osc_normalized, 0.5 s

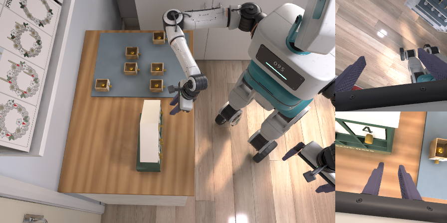R 485 -221 953, 29 -25 -93, -66 -75 -1, 36. L 377 315 1184, 0 0 -100, 0 -100 0, 128. Base. Camera 801 175 2126, -23 -31 -92, -76 65 -3

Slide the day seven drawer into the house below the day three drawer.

[-0.413, -0.545, -0.067, -0.006, -0.008, -0.010, 0.44, 0.000, 0.000, 0.000, 0.000, 0.000, 0.000, -1.00, 0.000, 0.000, 0.000]
